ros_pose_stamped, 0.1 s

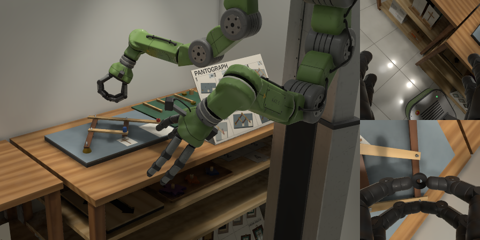R 379 -598 162, 51 -10 -85, 77 -40 50, 15, tips 18 -16 131, 18 15 130, -18 6 130, -18 -6 130. L 523 191 311, 41 -55 -73, -52 -80 31, 126, tips 18 74 147, 18 -74 147, -18 -74 147, -18 74 147. Base. Camera 973 1114 809, -44 -82 -38, -89 46 2
right_pose: {position: {x: 0.3786, y: -0.5983, z: 0.1621}, orientation: {x: 0.812, y: 0.517, z: 0.196, w: 0.185}}
right_gripper: {position: 0.0150}
right_thumb: {thumb_x: 0.0185, thumb_y: -0.0158, thumb_z: 0.1307}
right_index: {index_x: 0.0184, index_y: 0.0152, index_z: 0.1302}
right_middle: {middle_x: -0.0184, middle_y: 0.0064, middle_z: 0.1298}
right_ring: {ring_x: -0.0184, ring_y: -0.0057, ring_z: 0.1301}
left_pose: {position: {x: 0.5227, y: 0.1915, z: 0.3112}, orientation: {x: 0.906, y: -0.212, z: 0.281, w: 0.237}}
left_gripper: {position: 0.1261}
left_thumb: {thumb_x: 0.0184, thumb_y: 0.0740, thumb_z: 0.1466}
left_index: {index_x: 0.0184, index_y: -0.0741, index_z: 0.1465}
left_middle: {middle_x: -0.0184, middle_y: -0.0741, middle_z: 0.1465}
left_ring: {ring_x: -0.0184, ring_y: 0.0741, ring_z: 0.1465}
base: {forward: 0.0000, left: 0.0000, turn_left: 0.000}

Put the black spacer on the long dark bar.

right_pose: {position: {x: 0.4060, y: -0.5705, z: 0.1489}, orientation: {x: 0.838, y: 0.505, z: 0.154, w: 0.137}}
right_gripper: {position: 0.0006}
right_thumb: {thumb_x: 0.0185, thumb_y: -0.0127, thumb_z: 0.1284}
right_index: {index_x: 0.0184, index_y: 0.0106, index_z: 0.1282}
right_middle: {middle_x: -0.0184, middle_y: 0.0020, middle_z: 0.1276}
right_ring: {ring_x: -0.0184, ring_y: -0.0013, ring_z: 0.1281}
left_pose: {position: {x: 0.5227, y: 0.1922, z: 0.3110}, orientation: {x: 0.906, y: -0.212, z: 0.281, w: 0.237}}
